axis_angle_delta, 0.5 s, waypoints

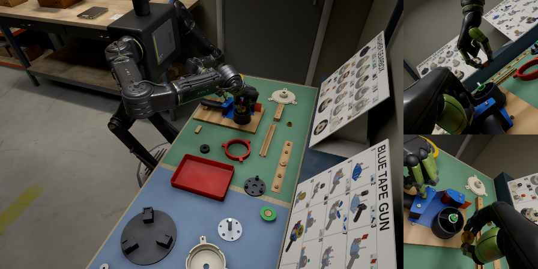R 493 -123 128, 0 -1 -100, 37 93 -1, 17, tips 14 30 124, 24 63 125, 6 62 125, -10 43 56, -22 42 51. L 395 -37 92, 62 -19 -76, -73 20 -65, 0, tips 21 -44 80, 17 -47 124, 6 -44 74, -10 -40 66, -22 -38 60. Base. Camera 712 -921 799, -33 63 -70, 92 40 -7

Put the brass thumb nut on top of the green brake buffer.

right position: -1.6 5.4 -0.9; rotation: 0.04 0.01 1.00 6.1; gripper: 0.2; thumb: 0.1 1.5 -0.4; index: -0.1 -0.6 -0.2; middle: 0.0 -0.8 -0.3; ring: 0.0 0.0 0.0; little: 0.1 0.0 0.1
left position: 0.0 0.0 -0.1; rotation: 0.34 0.90 -0.28 0.1; thumb: 0.1 0.0 0.1; index: 0.0 -0.1 0.1; middle: 0.0 0.0 0.0; ring: 0.0 0.0 0.1; little: 0.0 0.0 0.1
base: 0.0 0.0 0.0
